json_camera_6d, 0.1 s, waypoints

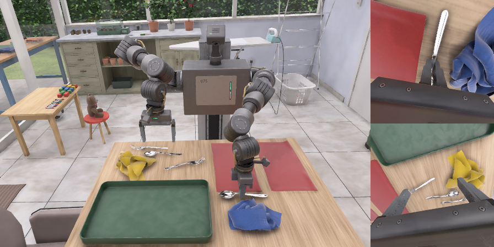R -107 62 1066, 4 88 48, -100 1 7, 110. L 219 270 1018, 4 88 48, -2 48 -88, 6. Base. Camera 756, -4 -88 -48
{"right": {"position": [-0.107, 0.062, 1.066], "rotation": [-0.058, 0.480, -0.875, -0.997, 0.008, 0.070], "gripper": 0.110}, "left": {"position": [0.219, 0.270, 1.018], "rotation": [0.999, -0.026, -0.032, -0.015, 0.479, -0.878], "gripper": 0.006}, "base": [0.000, 0.000, 0.000]}

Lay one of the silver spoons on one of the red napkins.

{"right": {"position": [-0.107, 0.061, 1.067], "rotation": [-0.058, 0.480, -0.876, -0.997, 0.008, 0.070], "gripper": 0.110}, "left": {"position": [0.227, 0.237, 1.011], "rotation": [0.999, -0.025, -0.028, -0.013, 0.478, -0.878], "gripper": 0.005}, "base": [0.000, 0.000, 0.000]}
